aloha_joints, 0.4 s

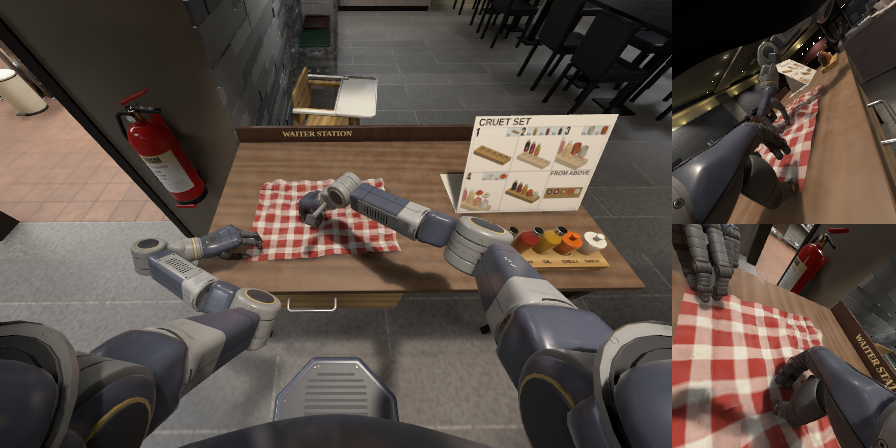R joints 7 59 -81 56 61 -43 -4, 572 77 816, 0 0 -100, 62 79 0, 20, tips 16 29 124, 24 64 126, 6 64 125, -10 40 66, -21 39 60. L joints -10 32 76 75 29 -115 -109, 455 249 826, 24 -42 -88, -43 76 -48, 36, tips 16 -23 124, 24 -74 126, 7 -74 125, -10 -41 63, -22 -39 59. Torso joints 601. Base. Head 0 54. Camera 106 0 1452, 58 0 -81, 0 -100 0
[-0.177, 0.559, 1.330, 1.312, 0.504, -2.016, -1.907, 0.37, 0.016, -0.023, 0.124, 0.024, -0.074, 0.126, 0.007, -0.074, 0.125, -0.010, -0.041, 0.063, -0.022, -0.039, 0.059, 0.119, 1.029, -1.405, 0.983, 1.066, -0.752, -0.062, 0.20, 0.016, 0.029, 0.124, 0.024, 0.064, 0.126, 0.006, 0.064, 0.125, -0.010, 0.040, 0.066, -0.021, 0.039, 0.060, 0.601, 0.000, 0.000, 0.000, 0.000, 0.949]

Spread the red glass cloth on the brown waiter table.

[-0.169, 0.542, 1.294, 1.325, 0.543, -2.014, -1.876, 0.50, 0.015, -0.012, 0.124, 0.024, -0.075, 0.126, 0.007, -0.074, 0.125, -0.010, -0.040, 0.066, -0.021, -0.039, 0.059, 0.116, 1.028, -1.406, 0.978, 1.067, -0.752, -0.063, 0.21, 0.015, 0.029, 0.124, 0.024, 0.065, 0.125, 0.006, 0.064, 0.125, -0.010, 0.040, 0.067, -0.021, 0.039, 0.060, 0.601, 0.000, 0.000, 0.000, 0.000, 0.949]
